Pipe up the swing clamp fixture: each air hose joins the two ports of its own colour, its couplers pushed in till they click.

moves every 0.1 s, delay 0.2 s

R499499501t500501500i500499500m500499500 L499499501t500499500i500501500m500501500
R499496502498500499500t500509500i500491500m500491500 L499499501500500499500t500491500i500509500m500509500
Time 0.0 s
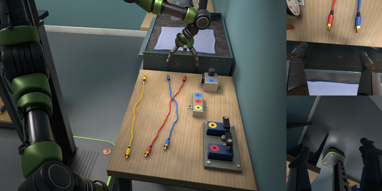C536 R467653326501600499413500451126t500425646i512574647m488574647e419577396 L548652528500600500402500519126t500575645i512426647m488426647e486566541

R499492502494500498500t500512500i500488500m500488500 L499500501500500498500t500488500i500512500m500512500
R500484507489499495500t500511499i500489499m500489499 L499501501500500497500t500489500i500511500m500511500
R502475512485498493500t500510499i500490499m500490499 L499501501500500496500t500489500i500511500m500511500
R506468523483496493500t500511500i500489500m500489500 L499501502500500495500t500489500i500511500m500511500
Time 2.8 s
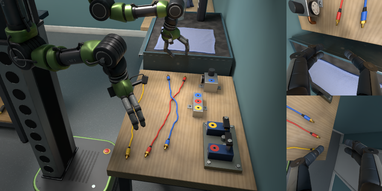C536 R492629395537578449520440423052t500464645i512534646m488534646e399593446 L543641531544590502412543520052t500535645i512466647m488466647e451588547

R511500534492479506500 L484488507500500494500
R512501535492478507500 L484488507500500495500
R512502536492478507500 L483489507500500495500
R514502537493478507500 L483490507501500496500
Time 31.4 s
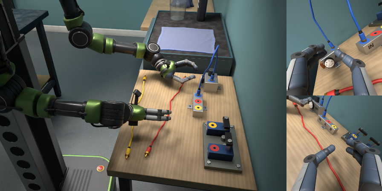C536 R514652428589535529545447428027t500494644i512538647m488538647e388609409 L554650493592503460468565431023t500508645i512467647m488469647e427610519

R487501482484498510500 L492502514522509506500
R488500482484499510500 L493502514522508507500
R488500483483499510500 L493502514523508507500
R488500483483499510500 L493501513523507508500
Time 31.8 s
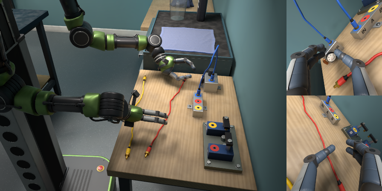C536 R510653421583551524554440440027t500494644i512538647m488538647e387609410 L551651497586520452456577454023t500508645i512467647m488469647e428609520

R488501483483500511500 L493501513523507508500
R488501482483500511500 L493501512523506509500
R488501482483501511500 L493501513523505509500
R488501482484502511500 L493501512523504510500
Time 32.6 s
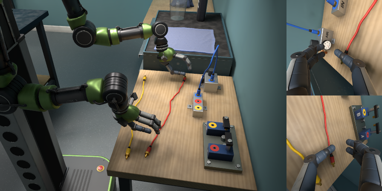C536 R501655409567575500569438463027t500494644i512538647m488538647e390610408 L547654506571558461438578504023t500508645i512467647m488469647e432609519

R487503482484504511500 L493504510522500512500
R487505483486504510500 L494505509520500511500
R488506485488504510500 L494506507517500511500
R491507488491504508500 L496505505514500509500
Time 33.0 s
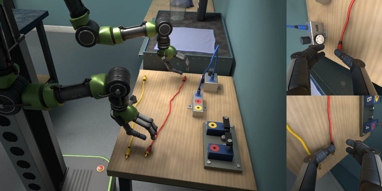C536 R497656403556581483576441471027t500494644i512538647m488538647e393610407 L545655511562575478429566523023t500508645i512467647m488469647e436608518

R493506492493503507500 L497504503510499507500
R496504496 L498503502506500504500
R497502498 L499501501
L499500500501500501500
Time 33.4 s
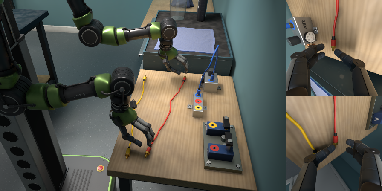C536 R494658398547583471580446475027t500494644i512538647m488538647e395610407 L543658513554584492422553534023t500508645i512467647m488469647e441606516

hold
hold
L499499500
Lt500484491i500482500m500481500
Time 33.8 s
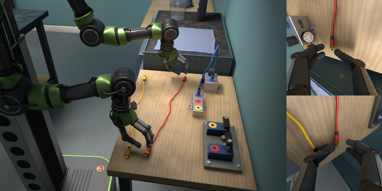C536 R493659398545584469581447475027t500494644i512538647m488538647e396611407 L543658514552585495421551535023t500508645i512467647m488469647e442606516

hold
Lm500484499
hold
hold
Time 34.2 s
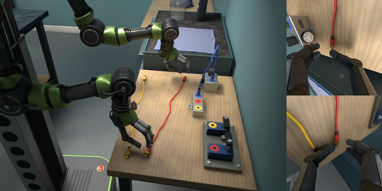C536 R493659398545584470581447475027t500494644i512538647m488538647e396611407 L543658514552585495421551535025t500495638i512453647m488453648e442606516

hold
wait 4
Rt500515491i500513500m500513500
hold
hold
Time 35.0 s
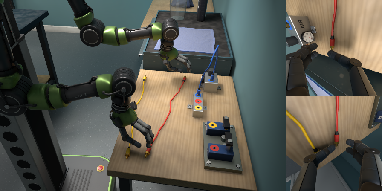C536 R493659398545584470581447475026t500495644i512538647m488538647e396611407 L543658514552585495421551535026t500493636i512450647m488449647e442606516

hold
hold
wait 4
R502505503501500501500 L499506496500500501500
R504511505502500503500 L499512492501501503500
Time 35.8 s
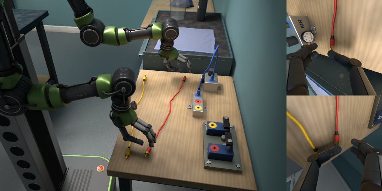C536 R493659398545584470581447475025t500509635i512551647m488551647e396611407 L543658514552585495421551535026t500493636i512450647m488449647e442606516

R506518507503501505500 L499520490501501505500
R506522506504501506500 L499523491501501507500
R504522505503501506500 L499522494501500507500
R502518503502501505500 L499517496501500506500
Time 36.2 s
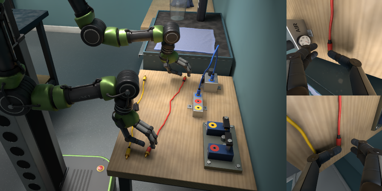C536 R494663399542586471583451474025t500509635i512551647m488551647e399611407 L543663511549587495420547536026t500493636i512450647m488449647e443605515

R499511501 L499510498
L498504500500500502500
hold
R499500500
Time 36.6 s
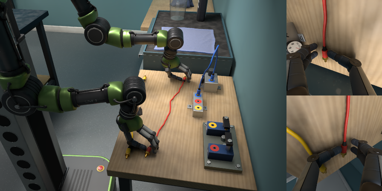C536 R495668400537589473585456472024t500509635i512551647m488551647e403611407 L543668510543590496417542537025t500491636i512450647m488449647e447604514

Rt500499501 L499500500t500503502
Rt500499502 Lt500504502
Rt500498502 Lt500505503
Rt500497503 Lt500506504
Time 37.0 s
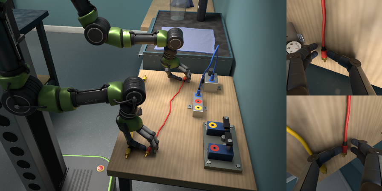C536 R495668400537589473585456472024t500510634i512551647m488551647e403611407 L543668510543590496417541537024t500491635i512450647m488449647e448604514

Lt500506504
Rt500496502 Lt500507504
Lt500507504
Rt500496501
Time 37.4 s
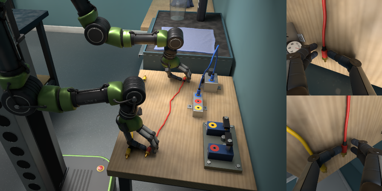C536 R495668400537589473585456472024t500510635i512551647m488551647e403611407 L543668510543590496417542537026t500492636i512450647m488449647e448604514

Lt500506504
hold
Rt500497502 Lt500505504
Rt500498503 Lt500504504
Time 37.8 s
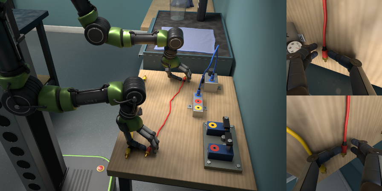C536 R495668400537589473585456472025t500509634i512551647m488551647e403611407 L543668510543590496417542536026t500493636i512450647m488449647e448604514

Li500518500m500517500
Rt500499503 Li500525500m500525500
Lt500504503i500522500m500523500
Lt500504502m500515499
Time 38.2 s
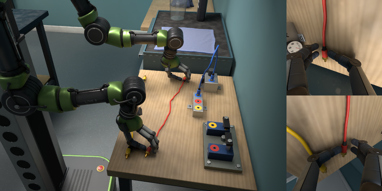C536 R495668400537589473585456472024t500509635i512551647m488551647e403611407 L543668510543590496417542536017t500492637i512458647m488457647e448604514

Rt500498501 Lt500504501i500513499m500517498
Rt500497500 Lt500503500i500517497m500521496
Rt500497499 Lt500500499m500519496
Rt500496499 Lt500497497i500514497m500516496
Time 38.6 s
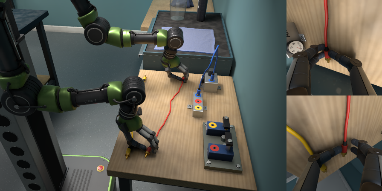C536 R495668400537589473585456472023t500510636i512551647m488551647e403611407 L543667510544590495417542536007t500495637i512470648m488471648e448604514

Lt500492496i500512497
Rt500497502 Lt500488495i500512498
Rt500499504
Rt500501505
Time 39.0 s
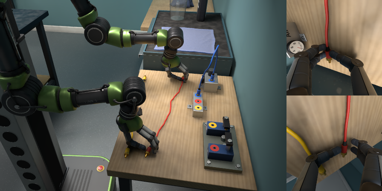C536 R495668400537589473585456472026t500508633i512551647m488551647e403611407 L543667510544590495417543536006t500496637i512472648m488473648e448604514

Rt500502505 Lt500497498
Lt500496496
Rt500499502 Lt500495494i500514497
Rt500497501i500494500m500492500 Lt500492493
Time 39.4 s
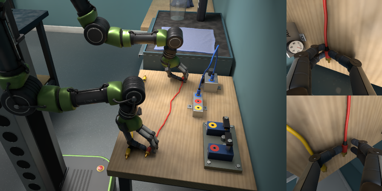C536 R495668400537589473585456472022t500511637i512551647m488551647e403611407 L543667510544590495417543536006t500494638i512471648m488472648e447604514

Ri500475500m500475500 Lt500490493
Rt500497501i500475500m500476500 Lt500489494
hold
Ri500482498m500479498
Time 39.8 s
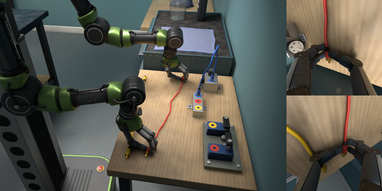C536 R495668400537589473585456472008t500512636i512537647m488537647e403611407 L543667510544590495417543536005t500494636i512471648m488472648e447604514

Ri500475495m500476496
Ri500477495
Rt500502499m500480495
Ri500481495
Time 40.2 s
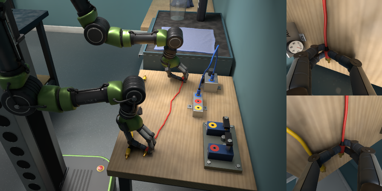C536 R496667400538588473585455472005t500508638i512530648m488530648e403611407 L543667510544590495417543536005t500493636i512470648m488471648e447604514

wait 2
R498500500502500499500t500493505i500490497m500489497 L499500500498500498500t500510507i500510497m500510497
R498495500505500496500t500506497i500477492m500477492 L499497500495499494500t500497500i500522493m500523493
R499489500508501492500t500517487i500466486m500465486 L499492499491498490500t500484489i500533487m500534486
R500483500510502488500t500522481i500464484m500463484 L498488498488498487500t500478483i500534485m500536484
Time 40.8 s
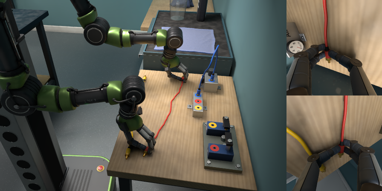C536 R496667400539588473584454471006t500506638i512529648m488529648e403611407 L543667510545589494418544536006t500495638i512472648m488472648e447604514

R502479501512502486500i500466485 L499483496485497485500t500477482
R503477500513503484500t500523482m500465485 L499480495483497483500
R504478500513503484500t500522483 L499481493482497483500t500478483
R506479500513503484500 L499482491481497484500
